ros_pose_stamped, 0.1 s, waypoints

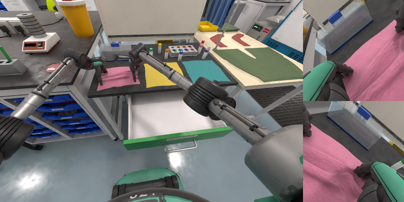R 707 21 841, 1 6 -100, 99 11 2, 96, tips 15 -12 123, 22 108 123, 4 106 125, -13 107 121, -27 103 103. L 707 212 834, 2 -5 -100, -100 7 -2, 96, tips 15 13 123, 21 -105 124, 4 -107 125, -12 -106 122, -28 -104 102. Base. Head -8 42. Camera 153 -12 1250, 61 -10 -78, -14 -99 2
right_pose: {position: {x: 0.7074, y: 0.0208, z: 0.8405}, orientation: {x: -0.665, y: -0.746, z: -0.024, w: 0.014}}
right_gripper: {position: 0.0960}
right_thumb: {thumb_x: 0.0153, thumb_y: -0.0123, thumb_z: 0.1230}
right_index: {index_x: 0.0216, index_y: 0.1075, index_z: 0.1233}
right_middle: {middle_x: 0.0039, middle_y: 0.1063, middle_z: 0.1255}
right_ring: {ring_x: -0.0127, ring_y: 0.1071, ring_z: 0.1213}
right_little: {little_x: -0.0275, little_y: 0.1028, little_z: 0.1030}
left_pose: {position: {x: 0.7074, y: 0.2116, z: 0.8335}, orientation: {x: 0.680, y: -0.733, z: 0.026, w: 0.011}}
left_gripper: {position: 0.0960}
left_thumb: {thumb_x: 0.0150, thumb_y: 0.0133, thumb_z: 0.1226}
left_index: {index_x: 0.0209, index_y: -0.1051, index_z: 0.1244}
left_middle: {middle_x: 0.0040, middle_y: -0.1074, middle_z: 0.1252}
left_ring: {ring_x: -0.0123, ring_y: -0.1065, ring_z: 0.1216}
left_little: {little_x: -0.0282, little_y: -0.1043, little_z: 0.1023}
base: {forward: 0.0000, left: 0.0000, turn_left: 0.000}
head: {pan: -0.138, tilt: 0.733}

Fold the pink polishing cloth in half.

right_pose: {position: {x: 0.7071, y: 0.0201, z: 0.8382}, orientation: {x: -0.665, y: -0.746, z: -0.020, w: 0.018}}
right_thumb: {thumb_x: 0.0154, thumb_y: -0.0124, thumb_z: 0.1231}
right_index: {index_x: 0.0206, index_y: 0.1005, index_z: 0.1263}
right_middle: {middle_x: 0.0039, middle_y: 0.1065, middle_z: 0.1255}
right_ring: {ring_x: -0.0126, ring_y: 0.1066, ring_z: 0.1211}
right_little: {little_x: -0.0281, little_y: 0.1037, little_z: 0.1024}
left_pose: {position: {x: 0.7080, y: 0.2117, z: 0.8304}, orientation: {x: 0.679, y: -0.734, z: 0.024, w: 0.012}}
left_thumb: {thumb_x: 0.0151, thumb_y: 0.0109, thumb_z: 0.1234}
left_index: {index_x: 0.0208, index_y: -0.1054, index_z: 0.1247}
left_middle: {middle_x: 0.0042, middle_y: -0.1097, middle_z: 0.1248}
left_ring: {ring_x: -0.0123, ring_y: -0.1067, ring_z: 0.1216}
left_little: {little_x: -0.0282, little_y: -0.1046, little_z: 0.1023}
base: {forward: 0.0000, left: -0.0002, turn_left: 0.000}
head: {pan: -0.137, tilt: 0.737}
